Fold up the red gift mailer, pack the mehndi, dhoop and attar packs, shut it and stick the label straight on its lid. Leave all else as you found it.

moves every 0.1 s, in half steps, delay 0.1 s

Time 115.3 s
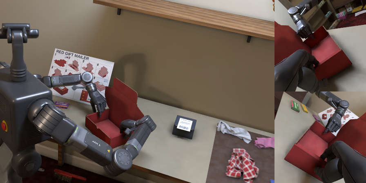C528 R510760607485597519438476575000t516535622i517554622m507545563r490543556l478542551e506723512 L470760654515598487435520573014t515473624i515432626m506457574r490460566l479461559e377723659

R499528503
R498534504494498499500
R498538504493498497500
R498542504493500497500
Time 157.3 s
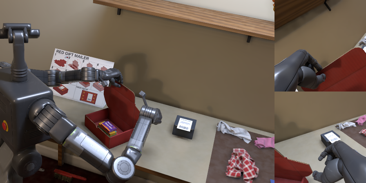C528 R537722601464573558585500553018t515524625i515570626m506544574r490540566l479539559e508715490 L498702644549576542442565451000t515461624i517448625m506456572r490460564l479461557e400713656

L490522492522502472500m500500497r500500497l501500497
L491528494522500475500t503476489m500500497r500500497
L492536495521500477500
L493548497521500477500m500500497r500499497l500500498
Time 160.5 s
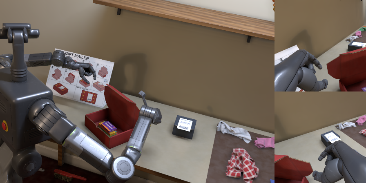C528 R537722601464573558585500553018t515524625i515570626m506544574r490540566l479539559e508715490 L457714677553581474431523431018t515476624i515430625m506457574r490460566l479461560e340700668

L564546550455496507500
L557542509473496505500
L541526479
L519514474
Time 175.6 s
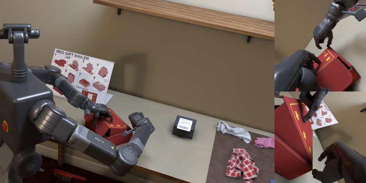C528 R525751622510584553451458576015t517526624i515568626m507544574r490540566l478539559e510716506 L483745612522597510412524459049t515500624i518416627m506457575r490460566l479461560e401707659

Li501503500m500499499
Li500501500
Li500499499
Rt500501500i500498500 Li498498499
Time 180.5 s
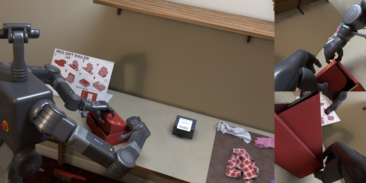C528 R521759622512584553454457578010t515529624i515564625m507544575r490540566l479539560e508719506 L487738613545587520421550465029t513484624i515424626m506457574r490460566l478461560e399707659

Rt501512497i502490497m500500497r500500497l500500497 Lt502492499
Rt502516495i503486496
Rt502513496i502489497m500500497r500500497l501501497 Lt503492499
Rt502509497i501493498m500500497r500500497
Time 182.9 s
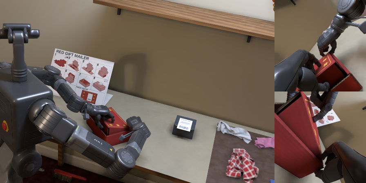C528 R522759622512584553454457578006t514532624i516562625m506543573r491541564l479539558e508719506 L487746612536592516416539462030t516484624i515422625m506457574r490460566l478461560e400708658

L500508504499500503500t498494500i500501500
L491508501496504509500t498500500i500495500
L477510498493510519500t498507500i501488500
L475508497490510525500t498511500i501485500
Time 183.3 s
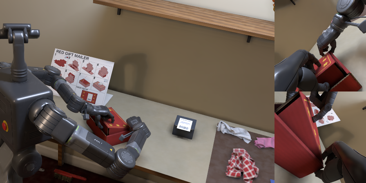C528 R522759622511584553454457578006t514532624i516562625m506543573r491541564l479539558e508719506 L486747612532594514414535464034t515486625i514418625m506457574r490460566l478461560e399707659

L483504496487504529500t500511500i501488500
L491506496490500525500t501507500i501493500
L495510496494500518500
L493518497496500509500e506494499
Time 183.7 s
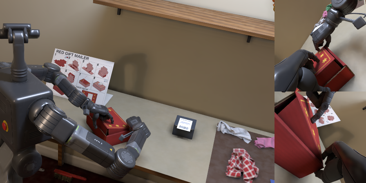C528 R521759622511584553454457578006t514532624i516562625m506543573r491541564l479539558e508719506 L482748611516599506408517464053t515497625i515403625m506457574r490460566l478461560e400704660

L493522497t500501500i500502500
R502488496t501500500l500500501 L492526495498500504500i500503500
R511468491500504500500t501497501i499503501m500500501r500500501 L495524496i500504500
R524438478500510500500t501495501i499505501l500500501 L496520498i500505501
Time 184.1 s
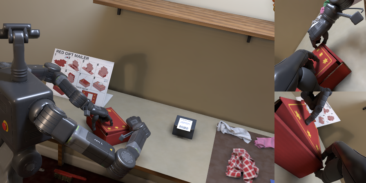C528 R522757622511584553454457578007t514532624i516563625m506543573r491541564l479539559e509718505 L481751610514599505408515464054t515498625i515403625m506457574r490460566l478461560e400705660

R532416464498516504500t500495500m500500501r500500501 L496518498i500506501
R526420448496526509500e523426439 L497514499i500507501
R511442439495536515500t500498500e517418426 Li501507501
R499460434494540520500e504436427
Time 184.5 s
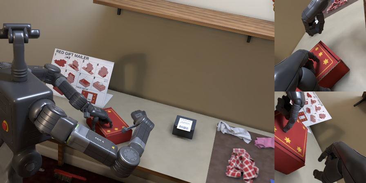C528 R528742613516586549468457585014t515526624i515567626m507543574r491541566l478539559e513704492 L481753610514599505408515464053t515498625i515404625m506457574r490460566l478461560e399706659

R494466433493542523500e490466428 L496496498t500494500i500510501
R491472433493544523500e480492434 L496478498t500489500i500515501
R492476434493546523500e476504439 L497464502501504502500t500489500i500513500
R513472445498548523500e479504454 L500452533504524502500t500490500i500511500
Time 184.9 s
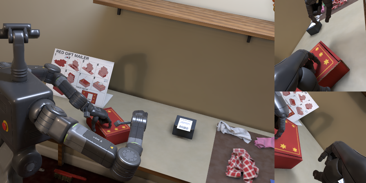C528 R526735598516590540502459591015t515525625i515567626m507543574r491541566l478539559e510700478 L481750610513599505408514464039t515491625i515417626m506457574r490460566l478461560e400703660

R538474462504550521500e486502474 L497448570506548506500t500490500i500512500
R560486505511534510500e499514510 L496454599510564508500t500491500i500511500
R573502549515514498500e511530545 L496466606510570508500t500491500i500506500
R575508567515502490500e514532560 L499474600509566506500t500499499i500504499e440422528
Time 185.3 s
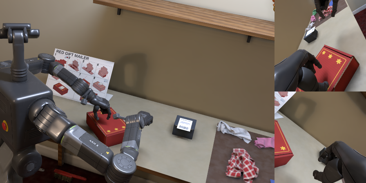C528 R536731594517590540532457584015t515525625i515567626m507543574r491541566l479539559e509703479 L480740625511599507401511501021t515479625i515430626m506457574r490460566l478461560e385688670

R565508559514498489500 L499476585507556503500t501494498i501510498m500500498r500499499l501500499
R558506551514498489500 L498478577507550503500t500497500i500502500m500499500r500499500l501500500
R556508552514498489500 L497482575508550505500t500496500i500503500
R557506554515498490500 L499482574508552505500t500502501i499496501m500500501r500500501
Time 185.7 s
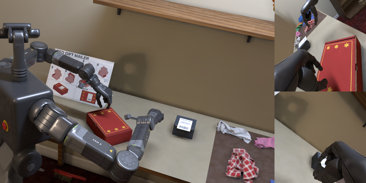C528 R550732607523584549527446580015t515525625i515567626m507543574r491541566l479539559e512707490 L480735643510599508409506540013t515474624i516435625m506456573r490459565l479460559e380679672

R559508553515498490500 L498482572508552505500t500500501e514530496
R549506545513498490500 L497486559505546504500e522536493
R537504533509500492500 L497490544505536504500t500499500e524522492
R522500517 L497494525504522502500
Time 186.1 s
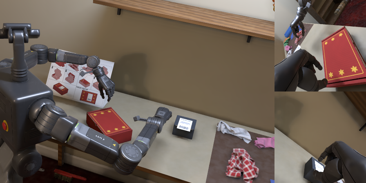C528 R561733618527577557522437575015t515525625i515567626m507543574r491541566l479539559e515705501 L480732658510599509427501569015t515474625i515433626m506457574r490460566l479460560e383685671

hold
hold
hold
hold
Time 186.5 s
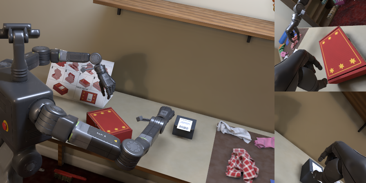C528 R563732619528576558522436574015t515525625i515567626m507543574r491541566l478539559e515704502 L480731660510599509432500573014t515474625i515433626m506457574r490460566l479460560e384685671

hold
B502497500
B509489500
B520477501
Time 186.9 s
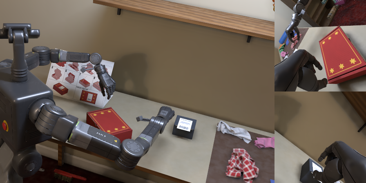C528 R565732619529576558522436574015t515525625i515567626m507543574r491541566l479539559e517704502 L481731660511599510432500573014t515474625i515433626m506457574r490460566l479460560e386685670

B529467501
B534461501
L506504499500500500500 B533461501
B527468501
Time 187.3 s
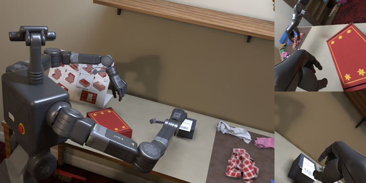C528 R586733617528577558522436574015t515525625i515567626m507543574r491541566l478539559e537704500 L503731658510599510432500573014t515474625i515433626m506457574r490460566l479460560e406685668

B517480501
B507492501
R489496502
hold
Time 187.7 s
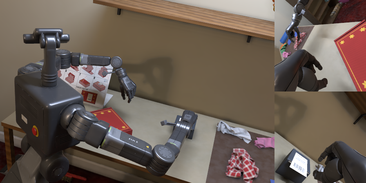C528 R593732617528576558521436574015t515525625i515567626m507543574r491541566l479539559e545704499 L509731657511599510431500573014t515474625i515433626m506457574r490460566l479460560e412685667

hold
hold
hold
R497500499
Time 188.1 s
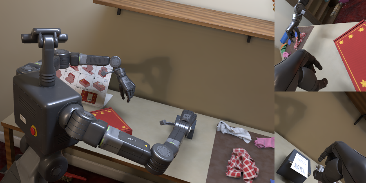C528 R593733617528576558522436574015t515525625i515567626m507543574r491541566l479539559e545704500 L509731657511599510431500573014t515474625i515433626m506457574r490460566l479460560e413685667

hold
hold
R497504499502500499500
R498522501510502496500
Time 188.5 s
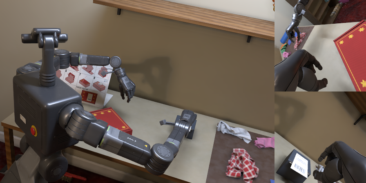C528 R592733617528576558521436574015t515525625i515567626m507543574r491541566l479539559e544704500 L509731657511599510431500573014t515474625i515433626m506457574r490460566l479460560e413685667

R497542502519502493500
R495562503528504487500
R493570504534504486500t500504500i500496500
R494574509532504487500i500496499
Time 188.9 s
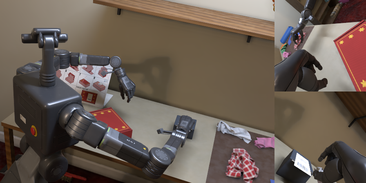C528 R592745618536560572517420558012t515527625i515565626m507543574r491541566l479539559e541712502 L509731657511599510431500573014t515474625i515433626m506457574r490460566l479460560e413685667

R497568518530504488500t501508498i501491498m500500499r499500499l500500499
R503548538522504491500t500501500i500498500m499500500r500500501l501500500
R508526551513502494500t501505499i501495499r500499500
R511510547t500499501i500502501m500500501r500500501l500500501
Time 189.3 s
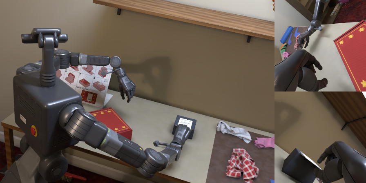C528 R593753626540547579513412546006t515531624i516560625m506543574r490540566l479539559e537720516 L509731657511599510431500573014t515474625i515433626m506457574r490460566l479460560e413685667

R508504532502500499500t500502500i500498500
R504500514t500506498i500494498m500500498r500500498l500501498
R500500504t500504500i500497500m500501500r500499500l501500500
Ri500498501m500500501r500500501l500500501
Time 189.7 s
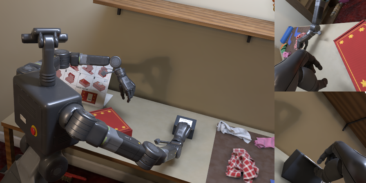C528 R594754630540546579513412545000t515536623i516556624m506544573r490540565l479539558e536720523 L509731657511599510431500573014t515474625i515433626m506457574r490460566l479460560e413685667

Rt500500501r500500501
Rt500503500i501496500
Rt500504500i501495500
Rt500504500i501495500
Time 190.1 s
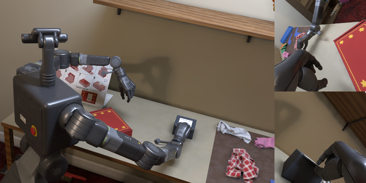C528 R594754630540546579513412545000t515538624i517555626m506543575r490540566l478539560e536720523 L509731657511599510431500573014t515474625i515433626m506457574r490460566l479460560e413685667

Rt500501500i500499500
Rt500505498i501494497m500500499r500500499l501500499
Rt501510496i502489495m500500497r500500497l501500497
Rt501515494i502487494
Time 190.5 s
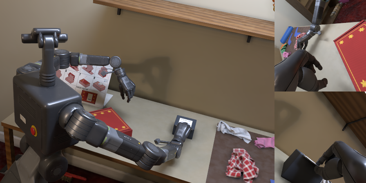C528 R594753630540546579513412545000t515538624i517551625m506543573r490540565l479539559e536720523 L509731657511599510431500573014t515474625i515433626m506457574r490460566l479460560e413685667

R499502498i501489495m500500497r500500497l501500497
R499496498m500500497r500500497
R498488497i502489494m500500497r500500497l500500498
R498474497t502511496i503487494m500500497r500500497l500500498
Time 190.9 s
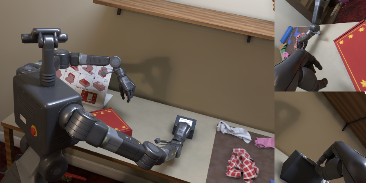C528 R594752631540546579513412545000t515541623i516552625m506544569r490540561l479539555e536719522 L509731657511599510431500573014t515474625i515433626m506457574r490460566l479460560e413685667

R497462495
R496446490t501509497i502487495m500500497r500501497l500501498
R496436490e516478462
R495430489m500500497l500501498e518476461
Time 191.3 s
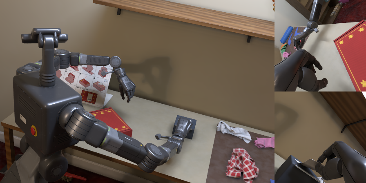C528 R594742629540547579513412545000t515542623i517552625m506544566r491540558l479540553e539716515 L509731657511599510431500573014t515474625i515433626m506457574r490460566l479460560e413685667

R495434489t502509497r499501499
R496458490
Rm500501498r500501499l500501499
R497500499
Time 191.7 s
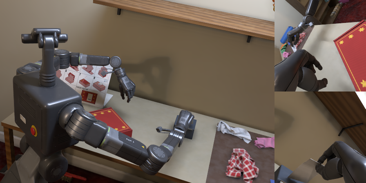C528 R594732628540547579513412546000t515541623i517551625m506544564r490541557l478541552e541714510 L509731657511599510431500573014t515474625i515433626m506457574r490460566l479460560e413685667

hold
R494500499502502499500t503509497r499501499
R473500495502506499500
R449500494500510500500
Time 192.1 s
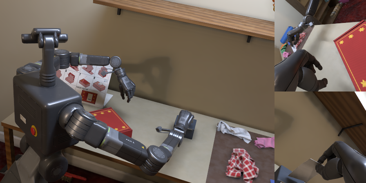C528 R592732628542546578514412545000t515541623i517551625m506545563r490542556l478542551e539717509 L509731657511599510431500573014t515474625i515433626m506457574r490460566l479460560e413685667

R440498490500512500500e449580475
R440496488501512497500e457560477
R441496489501512497500e477528479
R441498489499514498500e492508479
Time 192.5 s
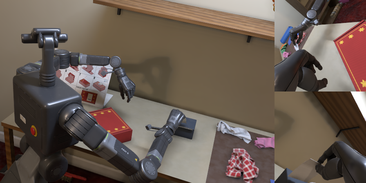C528 R578731625549546574518411543000t515541623i517551625m506545563r490542556l478542551e531729504 L509731657511599510431500573014t515474625i515433626m506457574r490460566l479460560e413685667

R424498488499518498500
R399498485500522500500
R381498483498524501500
R375496481498526501500
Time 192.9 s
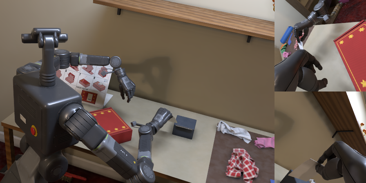C528 R560730622559546566524412540000t515541623i517551625m506545563r490542556l478542551e528732501 L509731657511599510431500573014t515474625i515433626m506457574r490460566l479460560e413685667

R375496481500528500500
R376494483502528499500
R379494484501526497500 L488504496
R379494484499526498500 L475508490
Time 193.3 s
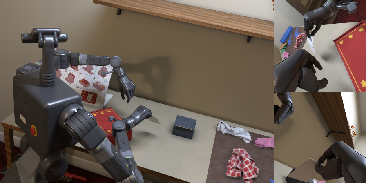C528 R532729618572546552532412535000t515541623i517551625m506545563r490542556l478542551e516744508 L507731657511599510431500573014t515474625i515433626m506457574r490460566l479460560e412685668

R376494483500528500500 L455514485
R376492483502528499500e409542569 L441518480500502500500
R378492486501528497500e414530573 L432520479
R378494489501526497500e406522573 L433522476
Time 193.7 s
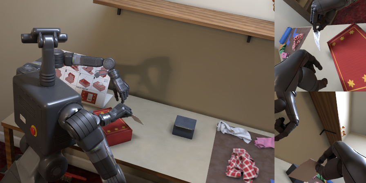C528 R509728614579547539537412529000t515541623i517551625m506545563r490542556l478542551e498753522 L497734653511599510432500573014t515474625i515433626m506457574r490460566l479460560e400686670

R386506514502522499500e402514573 L445518480
R397518543502516499500e423494588 L460514485498502501500
R428522554500508500500e463478584 L480508491
R459518547e491474565
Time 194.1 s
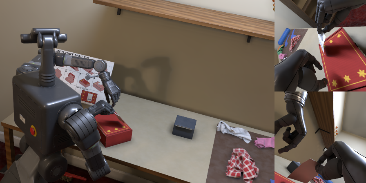C528 R489730620584546529540412524000t515541623i517551625m506545563r490542556l478542551e483752538 L487737650511599509432501574014t515474625i515433626m506457574r490460566l479460560e392687670

R482512528500500500500e500482538 L502502499
R495506510
hold
Rt504509497r500501500
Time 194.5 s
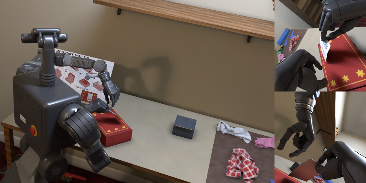C528 R486732624584546529540412524000t515541623i517551625m506545563r490542556l478542551e483750543 L487737650511599509432500574014t515474625i515433626m506457574r490460566l479460560e392687670

hold
hold
hold
R503502498 L502502496
hold
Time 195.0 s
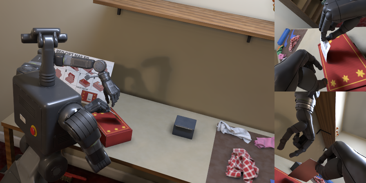C528 R486732624584546529540412524000t515541623i517551625m506545563r490543556l478542551e483750543 L488737650511599509432500574014t515474625i515433626m506457574r490460566l479460560e392687670

hold
R501502497
hold
R503502501
R512498504500496500500e518494503
R519500507500494500500e528492504
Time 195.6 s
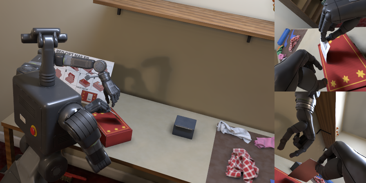C528 R487731625584546530540412525000t515541623i517551625m506545563r490543556l478542551e484750543 L488737650511599509432500574014t515474625i515433626m506457574r490460566l479460560e392687670

R514516503e520496497
R500534496 L503502493
R479546485 L510506482
R467550478 L518514465
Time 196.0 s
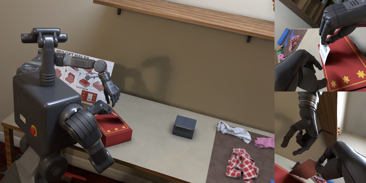C528 R487737624583546531539412525000t515541623i517551625m506545563r490543556l478542551e486750541 L489737649511599509432501574014t515474625i515433626m506457574r490460566l479460560e393687670

R471548480 L528520447
R479544485 L536526437
R486538490e492506491 L539534433e548508494
R493528493 L533538444
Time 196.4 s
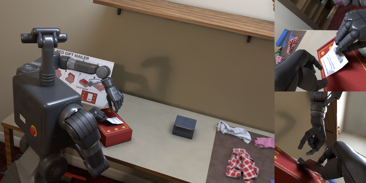C528 R482746621583546531539412525000t515541623i517551625m506545563r490543556l478542551e482753538 L495743637510599509432500574014t515474625i515433626m506457574r490460566l479460560e401690669

R497516495 L522536463
L511530479
L505516492
hold
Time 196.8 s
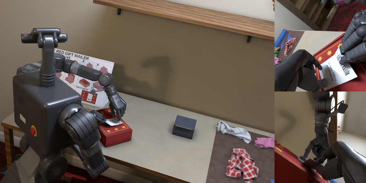C528 R482748621583546531539412525000t515541623i517551625m506545563r490543556l478542551e481753538 L498748631510599509432500574014t515474625i515433626m506457574r490460566l479460560e406692668

hold
R501500502500502500500 L501502502
R499500503500504500500 L503504501
L502508499
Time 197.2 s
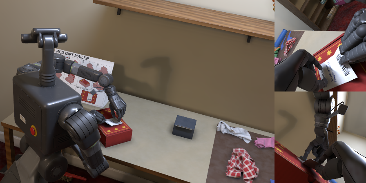C528 R482748621584546530540412525000t515541623i517551625m506545563r490543556l478542551e481753538 L499749632511599509432500574014t515474625i515433626m506457574r490460566l479460560e406692668

Rt503507498i502491496 L502512499
Rt501502499i500497499 L500514500
Rt500499500i500501500 L500514500
R500500500 L499514498
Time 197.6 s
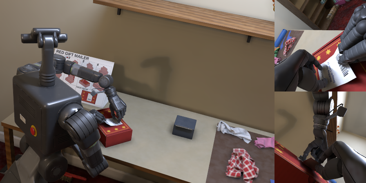C528 R481748621584546530540412525000t515540623i517552625m506545563r490543556l478542551e480753539 L499750632511599509432501574014t515474624i515433625m506457574r490460566l479460560e406693668

Rt500498500i500502500 L499516498
Rt500497500i499502500 L499516498501500502500
Rt500497500i499503500
Rt500497500
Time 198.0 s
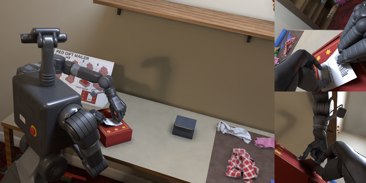C528 R481747621584546530540412525000t515537623i516554625m506545563r490543556l478542551e480753539 L499751632511599509432500574014t515474624i515434625m506457574r490460566l479460560e406693668

hold
Rt501499500
Li500498500
R501502497
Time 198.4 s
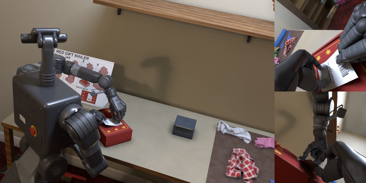C528 R481747621584546530540412525000t515535623i516556625m506545563r490543556l478542551e480753539 L499751632511599509432500574014t515474624i515434625m506457574r490460566l479460560e406693668

R499502498
R499502498t500501500
hold
R499502498 Li500498501
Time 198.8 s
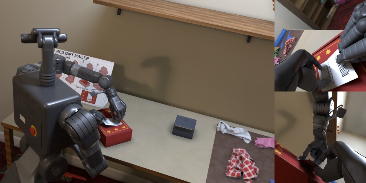C528 R481747621584546530540412525000t516535623i516556625m506545563r490543556l478542551e480753539 L499751632511599510432500574014t515474624i515433625m506457574r490460566l479460560e406693668

R499502498t500502500
hold
hold
Rt500501499
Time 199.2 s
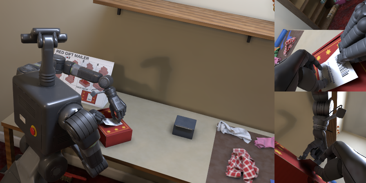C528 R481747621584546530540412525000t516537624i516556625m506545563r490543556l478542551e480753539 L499751632511599509432501574014t515474624i515433625m506457574r490460566l479460560e406693668

hold
hold
Ri500502500m500500501r500499501l500500501 Li500497501
Rt500499501i500503500m500499505r500498503l501498503
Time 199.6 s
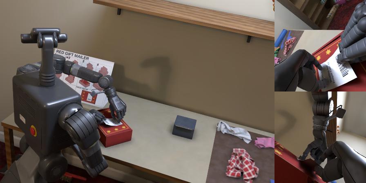C528 R481747621584546530540412525000t516537623i516556625m506545563r490543556l478542551e480753539 L499751632511599509432501574014t515474624i515433625m506457574r490460566l479460560e406693668

R502502499t499498501m500497506r500498506l501498505 Lt500499500
Rt499498501i499502500m500499506r500500505l500499503e509494511
Rt499498501r500500503e522488520
R502502499m500500502r500500502l500500502e525484525
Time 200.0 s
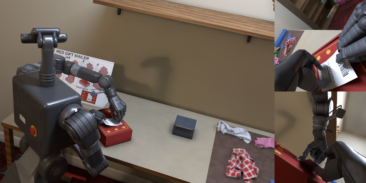C528 R481747621584546530540412525001t515535624i516559625m506543570r490541562l478540555e482752540 L499751632511599509432501574014t515474624i515433626m506457574r490460566l479460560e406693668

R497502495m500500502r500500502
R489502490m500500502r500500502 Li499496501
R475500483m500500502r500500502l501500502e472512485 Li499496500
R462496474m500500502e464516480
